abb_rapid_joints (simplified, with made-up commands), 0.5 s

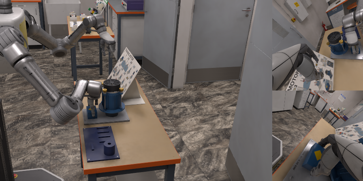R joints 35 35 -68 111 54 -52 -17, 460 2 43, 2 1 -100, 1 100 1, 80, tips 11 3 134, 26 99 136, 8 100 135, -11 47 60. L joints 29 38 -6 121 64 -97 -6, 589 253 306, 0 -1 -100, -62 78 0, 26, tips 14 -22 134, 16 -80 135, 7 -47 80, -11 -43 71. Torso joints 855. Base. Camera 335 -1644 963, 21 88 -43, 98 -22 4
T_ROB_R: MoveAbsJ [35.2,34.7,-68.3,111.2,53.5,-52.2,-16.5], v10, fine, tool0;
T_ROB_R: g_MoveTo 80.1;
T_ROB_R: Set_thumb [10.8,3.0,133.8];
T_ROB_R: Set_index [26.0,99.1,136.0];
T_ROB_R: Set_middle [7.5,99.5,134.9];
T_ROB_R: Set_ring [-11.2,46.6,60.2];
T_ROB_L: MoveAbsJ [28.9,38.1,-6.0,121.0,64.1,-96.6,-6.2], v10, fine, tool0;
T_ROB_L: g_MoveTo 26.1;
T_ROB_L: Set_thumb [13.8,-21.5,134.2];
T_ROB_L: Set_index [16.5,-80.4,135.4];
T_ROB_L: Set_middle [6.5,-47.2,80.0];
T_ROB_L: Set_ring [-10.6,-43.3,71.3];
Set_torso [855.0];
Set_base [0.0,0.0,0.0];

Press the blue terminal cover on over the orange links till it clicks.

T_ROB_R: MoveAbsJ [35.1,34.7,-68.3,111.3,53.4,-52.1,-16.4], v10, fine, tool0;
T_ROB_R: g_MoveTo 85.5;
T_ROB_R: Set_thumb [10.4,-0.3,133.5];
T_ROB_R: Set_index [26.3,102.6,135.8];
T_ROB_R: Set_middle [7.7,103.2,134.7];
T_ROB_R: Set_ring [-11.2,46.3,60.0];
T_ROB_L: MoveAbsJ [28.9,38.1,-6.0,121.1,64.1,-96.6,-6.1], v10, fine, tool0;
T_ROB_L: g_MoveTo 26.0;
T_ROB_L: Set_thumb [13.7,-21.6,134.2];
T_ROB_L: Set_index [16.1,-79.8,135.4];
T_ROB_L: Set_middle [6.3,-47.5,79.5];
T_ROB_L: Set_ring [-10.6,-43.3,71.1];
Set_base [0.1,0.0,0.0];
